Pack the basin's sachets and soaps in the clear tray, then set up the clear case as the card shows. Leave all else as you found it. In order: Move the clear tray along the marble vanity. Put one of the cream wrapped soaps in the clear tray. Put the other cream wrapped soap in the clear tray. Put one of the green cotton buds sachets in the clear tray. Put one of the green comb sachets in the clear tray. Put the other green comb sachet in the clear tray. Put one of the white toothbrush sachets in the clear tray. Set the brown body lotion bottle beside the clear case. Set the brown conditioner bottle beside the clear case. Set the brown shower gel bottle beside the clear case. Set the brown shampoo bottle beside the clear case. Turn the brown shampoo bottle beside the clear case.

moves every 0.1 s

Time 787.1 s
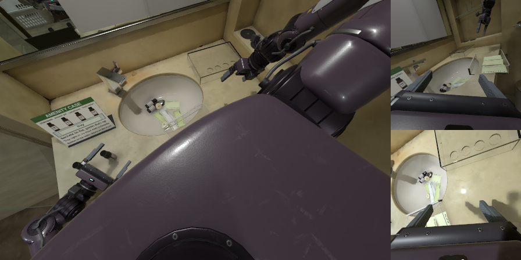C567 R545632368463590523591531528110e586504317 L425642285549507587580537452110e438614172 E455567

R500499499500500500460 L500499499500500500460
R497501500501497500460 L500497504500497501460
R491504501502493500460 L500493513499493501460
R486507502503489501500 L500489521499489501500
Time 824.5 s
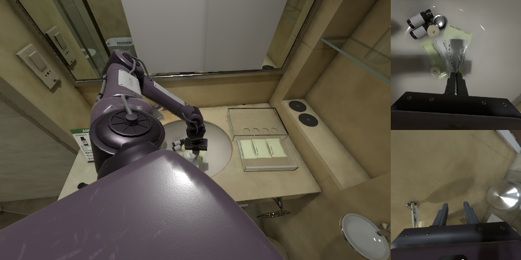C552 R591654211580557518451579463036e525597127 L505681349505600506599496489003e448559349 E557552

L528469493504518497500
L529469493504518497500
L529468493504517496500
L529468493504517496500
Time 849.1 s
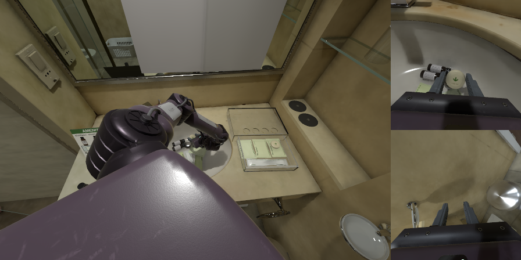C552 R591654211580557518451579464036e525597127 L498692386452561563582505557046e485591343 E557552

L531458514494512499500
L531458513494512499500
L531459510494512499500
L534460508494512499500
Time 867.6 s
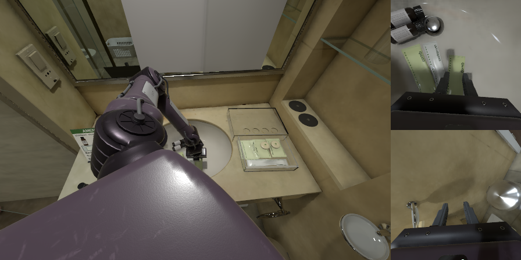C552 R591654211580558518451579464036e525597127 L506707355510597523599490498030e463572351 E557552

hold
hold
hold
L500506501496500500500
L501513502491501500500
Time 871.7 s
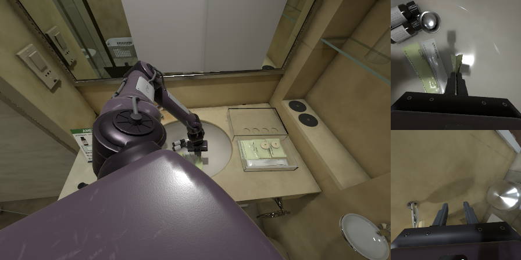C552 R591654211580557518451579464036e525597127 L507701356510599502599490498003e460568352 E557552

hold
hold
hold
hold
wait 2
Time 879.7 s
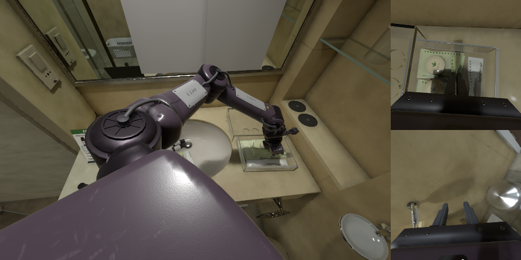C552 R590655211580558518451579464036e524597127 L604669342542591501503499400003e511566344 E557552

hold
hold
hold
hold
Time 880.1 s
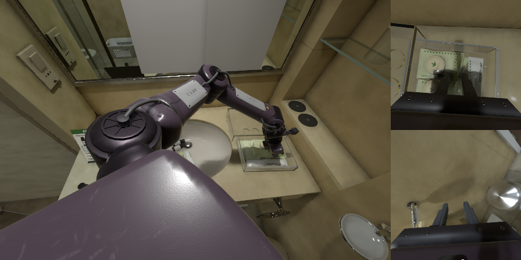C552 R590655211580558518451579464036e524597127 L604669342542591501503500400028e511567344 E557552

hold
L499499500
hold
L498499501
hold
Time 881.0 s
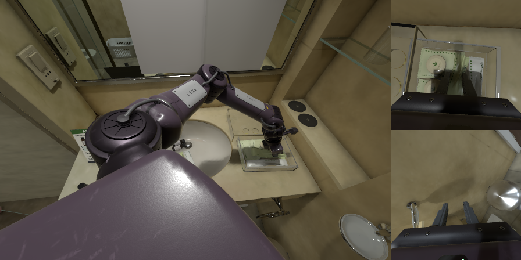C552 R590655211580558518451579464036e524597127 L604669343542591501503500400028e510566344 E557552

hold
hold
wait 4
L498487499
L495475500500499500503
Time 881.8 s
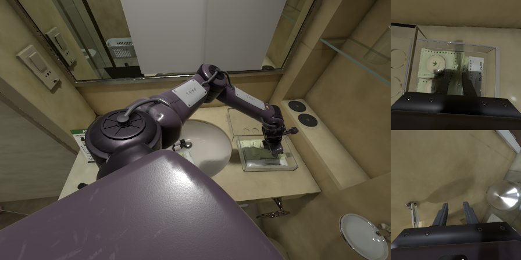C552 R590655211580558518451579464036e524597127 L604667343542591501503500400028e509565345 E557552

L488469501500496500500
L479472502500493501500
L470478504500489501500
L463486505499485501500
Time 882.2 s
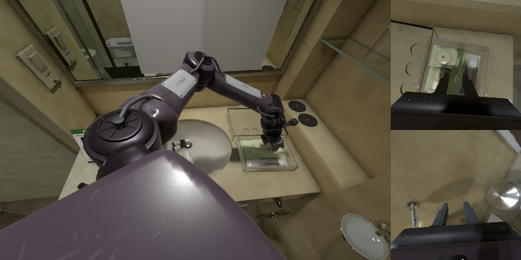C552 R590655211580558518451579464036e524597127 L597656344541591505512500401031e500559350 E557552

L459493505499483502500
L457497505499482502500
L455500505499482502500e472496506
L454503506499482502500
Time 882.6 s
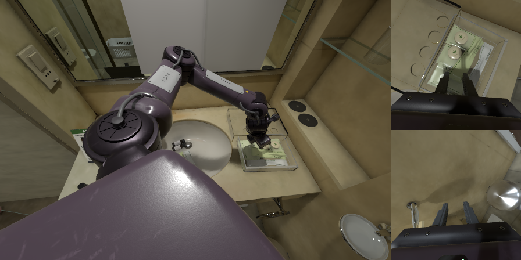C552 R591654211580558518451579464036e525597127 L576653346536592515541499409031e486557354 E557552

L455503506499482502500
L455504505499482502500
L456508505499482502500
L457511505499482502500
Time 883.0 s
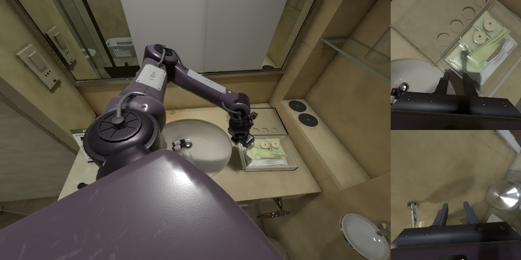C552 R591654211580558518451579464036e525597127 L557656349528593522565499424031e473557355 E557552

L459515504500482502500
L461520504500482502500
L463524504499482502500
L463526504499482502500
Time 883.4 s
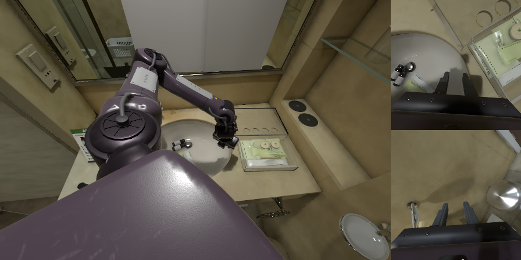C552 R591654211580558518451579464036e525597127 L539664351519594528583500445031e465560354 E557552

L463526503499482502500
L464526503499482501500
L464526503500482501500e496504499
L463526503500482502500
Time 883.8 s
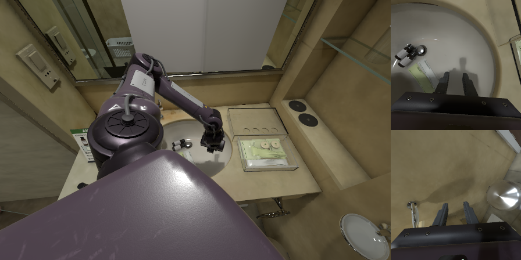C552 R591654211580557518451579464036e525597127 L523676353508595531595501470031e462562353 E557552

L464526503499482502500
L463527502499482502500
L463526503499482502500
L464525503499482501500
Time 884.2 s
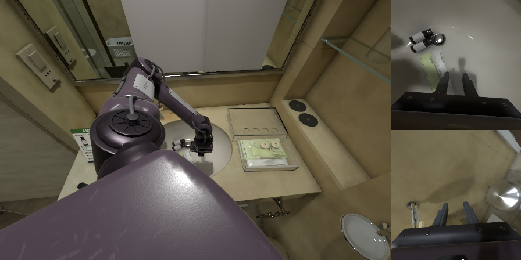C552 R591654211580558518451579464036e525597127 L509687354498595530600504494031e460566352 E557552

L463526502499482501500
L463526502500482502500
L465525501500482502500
L468523501499483501500
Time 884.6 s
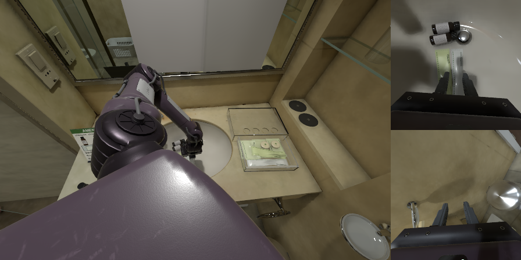C552 R591654211580558518451579464036e525597127 L492699356487595527597506523031e460570351 E557552

L473519501499486501500
L478514501500490501500
L489507500500495500500
L497501499
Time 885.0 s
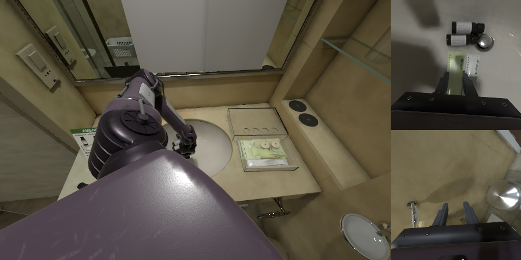C552 R591654211580558518451579463036e525597127 L481707357481596523591508541031e460573350 E557552

hold
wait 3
L501500499
hold
hold
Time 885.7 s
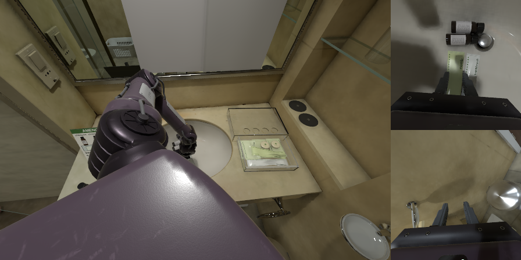C552 R591654211580558518451579464036e525597127 L482708357482596523591508541031e460574350 E557552

hold
L498505500496499499500
L497512502491499497500
L496517503488498494500
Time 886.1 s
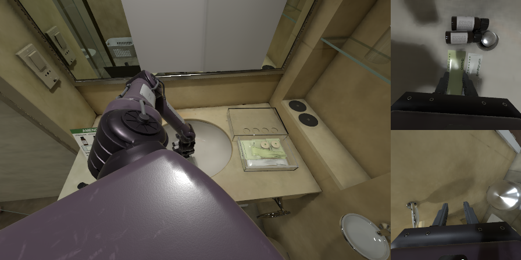C552 R591654211580558518451579464036e525597127 L481711357484598514591509541031e460574350 E557552

L496518503486498493500
L497516501485498493500
L499513499487498494500
L500509497490499495500
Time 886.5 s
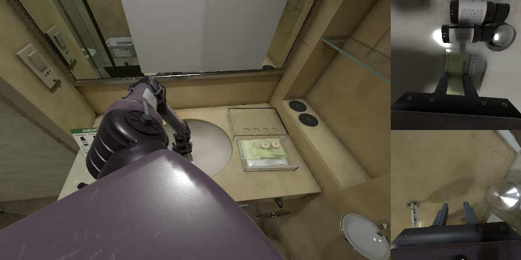C552 R591654211580558518451579463036e525597127 L480719358494600493590509542031e461578348 E557552

L500505497493500496500
L500502498
L500500499499500500497
hold
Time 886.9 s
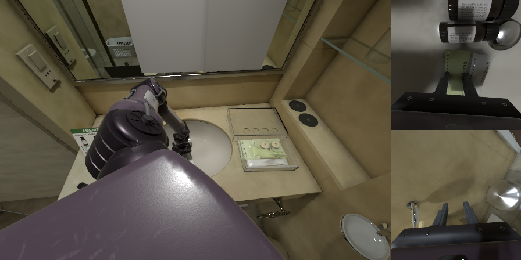C552 R591654211580558518451579463036e525597127 L480720357496599488590509542031e462580348 E557552

L500499499501499500490
L499499499501500500490
L499499499500500500490
L500499499500500500491
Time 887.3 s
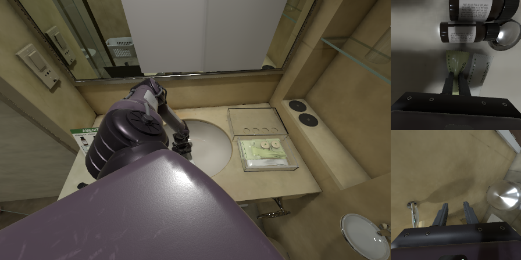C552 R591654211580558518451579463036e525597127 L480720357496599488590508542009e462580348 E557552

L500499499500500500495
hold
hold
hold
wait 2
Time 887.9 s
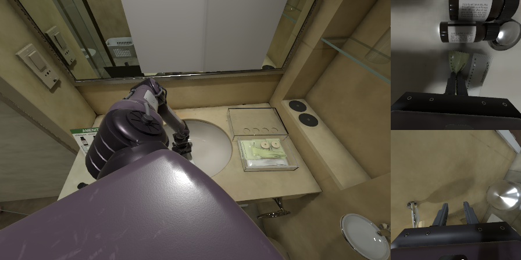C552 R591654211580558518451579464036e525597127 L480720357496599488590509542003e462580348 E557552

hold
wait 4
L500492500502500501500e500492503
L499482501504500502500
L499473501506501502500
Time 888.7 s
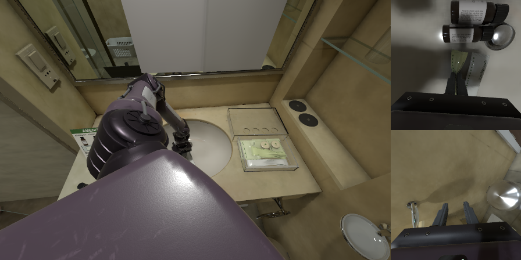C552 R591654211580558518451579463036e525597127 L480715358494600492590509542003e460576349 E557552

L499468501507501503500
L499468501508501504500
L499472501508501504500
L500483500
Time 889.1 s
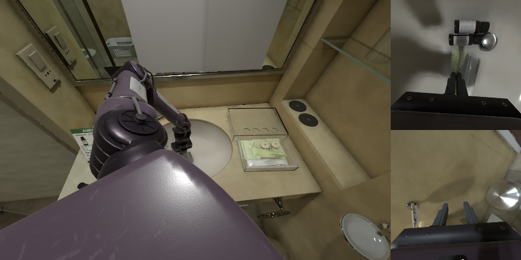C552 R591654211580557518451579464036e525597127 L480702359489599504590508542003e452567350 E557552

L500494500
hold
hold
L500499498501500500500
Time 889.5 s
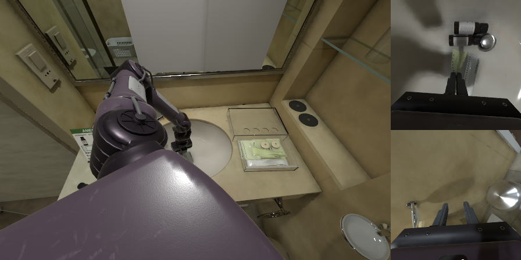C552 R591654211580558518451579463036e525597127 L479702359489599504590508542003e452566349 E557552

hold
L506494498501503500500
L514487497501508499500
L523481495502512498500
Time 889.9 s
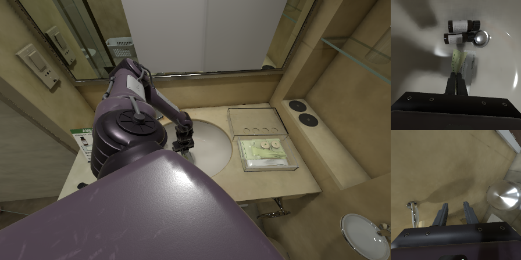C552 R591654211580558518451579464036e525597127 L483699358490599506593507537003e451565350 E557552

L527477492502515498500
L531474492503517497500
L532473492503518497500
L532473492503518498500
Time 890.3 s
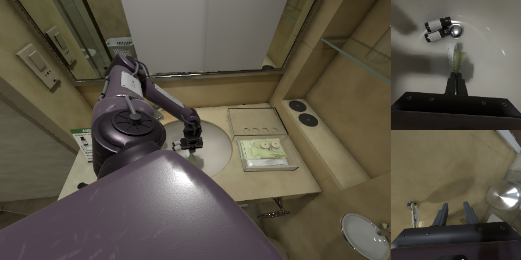C552 R591654211580557518451579464036e525597127 L498686355497599512600502509003e449562350 E557552

L533472492503518497500
L533472492503518497500
L533473492503518497500
L533473491502518497500
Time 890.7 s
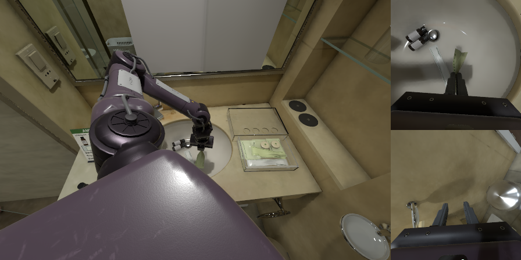C552 R591654211580557518451579464036e525597127 L513674352506599516598498481003e450560350 E557552

L533472491502518498500e509495504
L533472491503518498500e511494505
L533473491503518497500
L533473491503518497500
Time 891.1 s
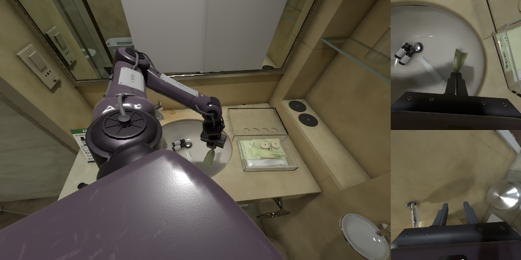C552 R591654211580558518451579464036e525597127 L527663348514597517589495454003e453558352 E557552

L533472491503518497500
L533473490503518497500
L534475490503517497500
L536479490503518497500
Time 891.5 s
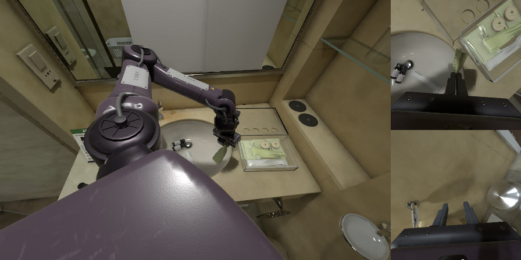C552 R591654211580557518451579464036e525597127 L543651344523596517572494431003e460557353 E557552

L537482489502518497500
L539485489502518497500
L540487488503518497500e530497502
L541488488503518497500e531495502
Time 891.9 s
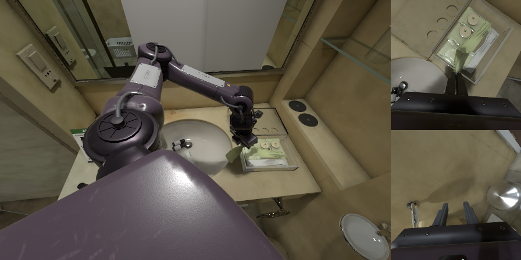C552 R591654211580558518451579464036e525597127 L561645340532594513550495413003e471556355 E557552

L541488488503518497500
L540489488503518497500
L540489488503518497500
L538492489503517497500
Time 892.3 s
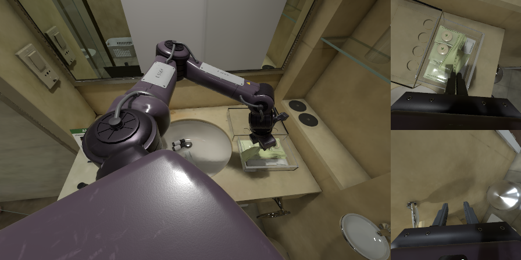C552 R591654211580558518451579464036e525597127 L576641335537593508527497404003e484554354 E557552

L537497489502516497500
L531507490502513497500
L524517493502510498500
L516526496501506499500
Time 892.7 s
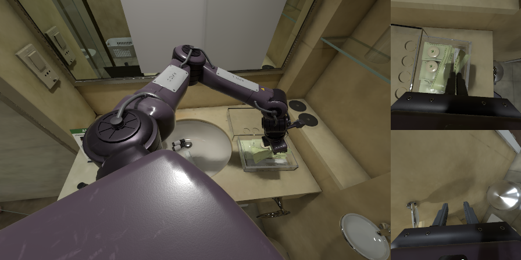C552 R590654211580558518451579464036e524597127 L592645331541591502505500400003e495556352 E557552

L512532498500503499500
L511534500
L513532500e518514491
L513529500e518513490
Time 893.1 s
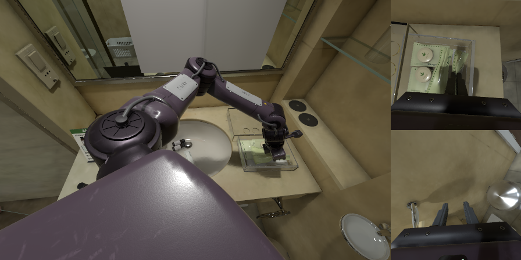C552 R590654211580558518451579464036e525597127 L598660331542591501503500400003e503563348 E557552

L511525500e517513490
L508519500
L505513500501500500526
L502507500
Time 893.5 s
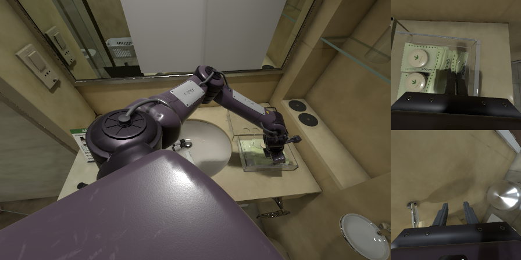C552 R590654211580558518451579464036e524597127 L601668332542591502503500400003e508568345 E557552

L500502499500500499500
hold
hold
hold
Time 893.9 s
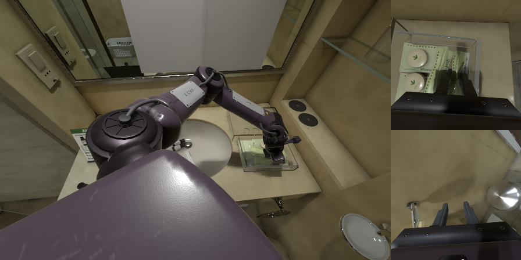C552 R590654211580558518451579464036e524597127 L602669331542591502503500400029e508568345 E557552

hold
hold
hold
hold
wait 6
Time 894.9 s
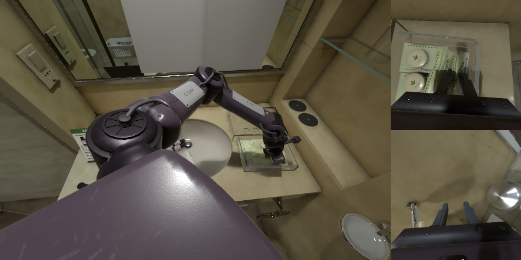C552 R590654211580558518451579464036e524597127 L602669331542591502503500400029e508568345 E557552

hold
hold
hold
hold
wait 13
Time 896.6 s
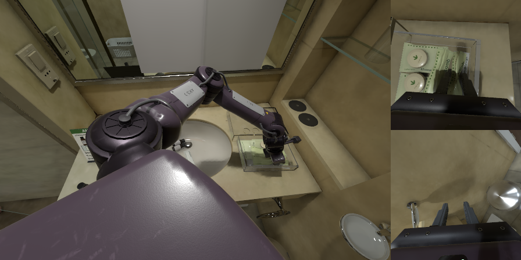C552 R590654211580558518451579464036e524597127 L602669331542591502503500400029e508568345 E557552

hold
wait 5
L497486500
L494474500500499500519
L488469502500496501500
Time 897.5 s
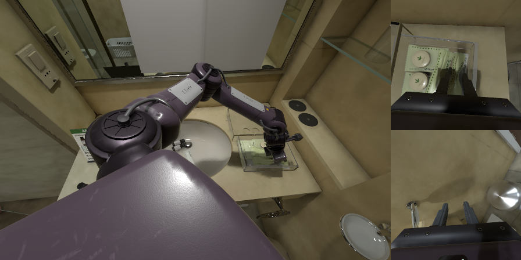C552 R590654211580558518451579464036e524597127 L600663331542591502504500400029e506565347 E557552

L480471504499492501500
L471478507499488501500
L463487509499485501500
L458493510498483501500
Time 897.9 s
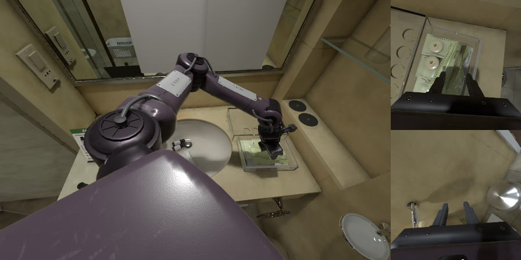C552 R590654211580558518451579464036e524597127 L588653334540591508521499402048e495561352 E557552

L456497511498481502500
L455500511499481502500
L456501511499482502500
L456502511498482502500
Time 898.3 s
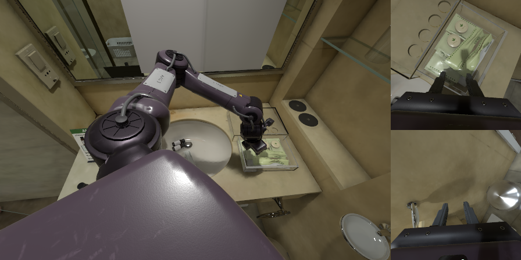C552 R591654211580558518451579464036e525597127 L569653340535592517548498412048e480560354 E557552

L457504510498481501500e474496500
L459510509499481502500
L461516509499481502500
L463522508499482502500
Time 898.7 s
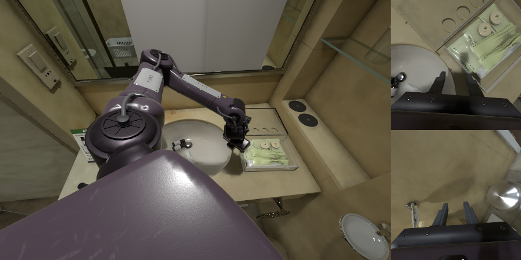C552 R591654211580558518451579464036e525597127 L551658344527594523572497430048e469560354 E557552

L465526508499482501500
L466529508499481501500
L466529508499481502500
L466529507498482502500
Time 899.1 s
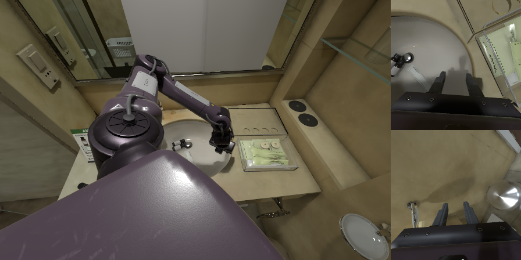C552 R591654211580558518451579464036e525597127 L536671348517595528589498454048e464564353 E557552

L466529507498482501500
L466529507499481501500
L466529507499481501500
L467529506499482501500
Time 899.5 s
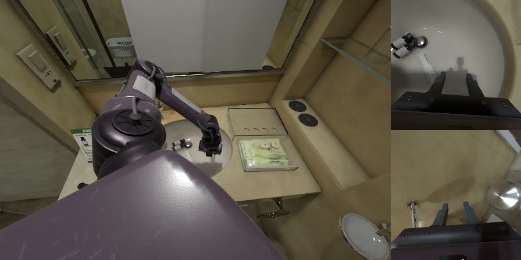C552 R591654211580558518451579464036e525597127 L520684351507596529598498482048e461567352 E557552

L466529506499482502500
L466529506499481502500
L467529506499481501500e503510498
L468527505498482501500e503509498
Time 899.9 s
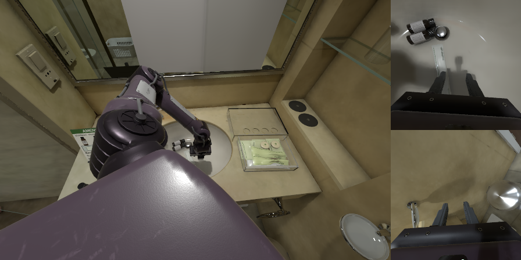C552 R591654211580558518451579464036e525597127 L507696354497596528600501507048e461572351 E557552

L470525505498484501500e502511497
L474522504499486501500e502510497
L480517503500489501500
L489508501500494500500
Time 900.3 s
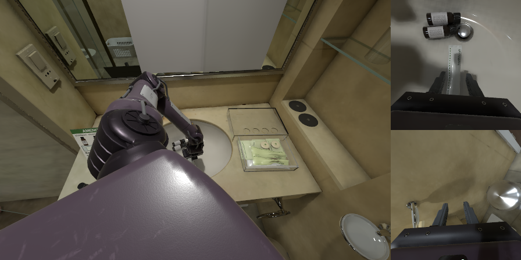C552 R591654211580558518451579464036e525597127 L495707356489596524595503530048e462576349 E557552

L497501500500498500500
hold
hold
L500506501496500498500
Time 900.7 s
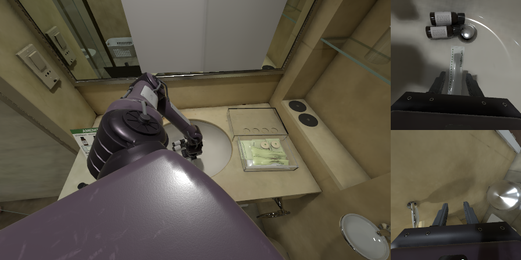C552 R591654211580558518451579464036e525597127 L493709357488596524594503534048e462576349 E557552

L499513502491500497500
L498517502487499496500
L499518502485499494500
L499517501485499494500
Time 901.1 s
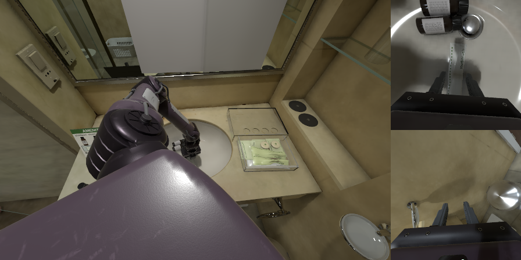C552 R591654211580558518451579464036e525597127 L493716358495600505594503534048e463579348 E557552

L499513500486499495500
L500509497489499496500
L500506497493500497500
hold
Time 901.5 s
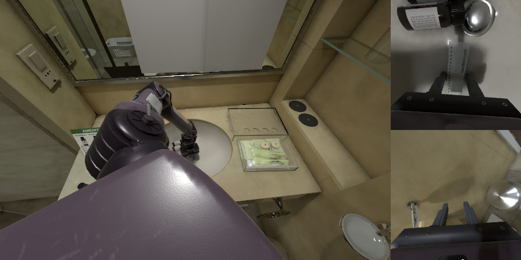C552 R591654211580558518451579464036e525597127 L493721358501599488594503535047e466583347 E557552

L500501499499500500460
hold
hold
hold
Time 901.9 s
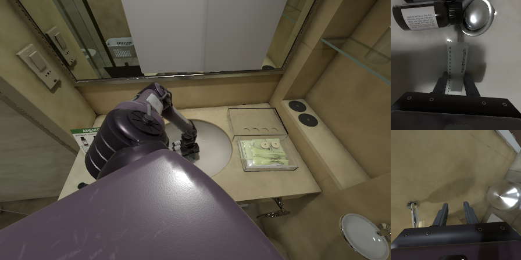C552 R591654211580558518451579464036e525597127 L494721358502599487594503535037e466584347 E557552

hold
hold
hold
hold
